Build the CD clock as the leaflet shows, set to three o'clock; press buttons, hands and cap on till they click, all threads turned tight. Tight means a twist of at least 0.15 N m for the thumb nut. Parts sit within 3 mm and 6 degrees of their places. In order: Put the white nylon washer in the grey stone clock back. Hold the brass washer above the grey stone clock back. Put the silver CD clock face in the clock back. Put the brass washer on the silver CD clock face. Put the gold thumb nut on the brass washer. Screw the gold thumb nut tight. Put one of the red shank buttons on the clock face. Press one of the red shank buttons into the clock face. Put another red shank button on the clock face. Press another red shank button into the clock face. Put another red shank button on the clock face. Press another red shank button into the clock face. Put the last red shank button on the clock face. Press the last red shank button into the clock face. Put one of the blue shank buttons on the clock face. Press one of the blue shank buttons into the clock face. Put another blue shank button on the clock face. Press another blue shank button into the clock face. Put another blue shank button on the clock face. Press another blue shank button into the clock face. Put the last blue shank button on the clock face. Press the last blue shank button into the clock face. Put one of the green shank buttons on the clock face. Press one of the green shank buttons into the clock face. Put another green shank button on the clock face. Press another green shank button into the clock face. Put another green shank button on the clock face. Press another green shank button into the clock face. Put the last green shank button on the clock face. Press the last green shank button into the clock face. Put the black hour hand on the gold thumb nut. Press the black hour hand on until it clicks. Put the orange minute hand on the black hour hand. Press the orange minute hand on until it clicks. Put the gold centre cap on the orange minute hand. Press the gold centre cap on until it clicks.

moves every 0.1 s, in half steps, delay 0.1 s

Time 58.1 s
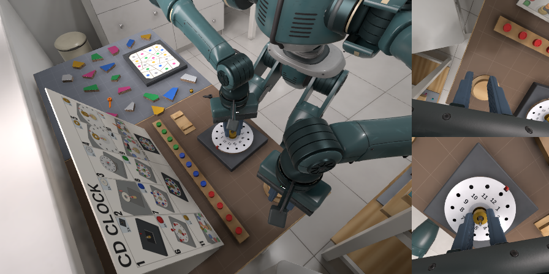C554 R512633348500600500400500509021e474559409 L533623293500600500429500570025e608572307

R499504502502612501500
R499504502501612503500
R499504502501612503500
R499504502501612503500
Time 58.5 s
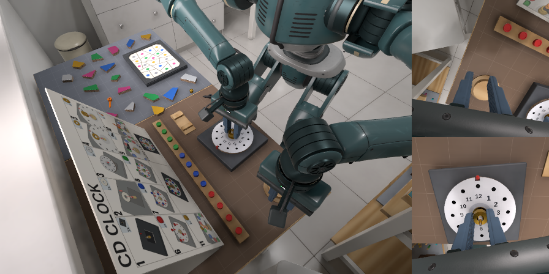C554 R512633348500600500439500580021e475555409 L533623293500600500429500570025e608572307

R499504502502612501500e513474499
R499504502502612501500
R499504502501610503500
R499504502502610501500
